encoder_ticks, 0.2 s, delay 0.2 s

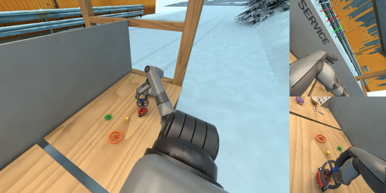R joints 8 37 47 81 58 -106 -73, 395 -611 148, -1 -1 -100, 75 67 -2, 20, tips 16 28 123, 25 64 124, 6 65 124, -14 42 57. L joints 10 61 35 121 98 -59 98, 532 319 628, 31 -95 10, -92 -27 30, 96, tips 17 13 122, 29 -106 123, 6 -107 125, -18 -107 121. Torso joints 782. Base. Head -62 41. Camera 89 -75 706, 36 -67 -65, -88 -47 0
2137,2464,2579,2970,2703,839,1217,20,16,28,123,25,64,124,6,65,124,-14,42,57,2164,2744,2448,3430,3161,1377,3168,96,17,13,122,29,-106,123,6,-107,125,-18,-107,121,782,0,0,2048,1346,2509

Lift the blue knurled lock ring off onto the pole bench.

2136,2688,2337,2788,2984,808,953,6,18,47,118,25,59,122,6,56,121,-13,42,57,2162,2742,2454,3429,3164,1374,3165,96,17,13,122,29,-106,124,6,-107,125,-18,-107,121,782,0,0,2049,1346,2509
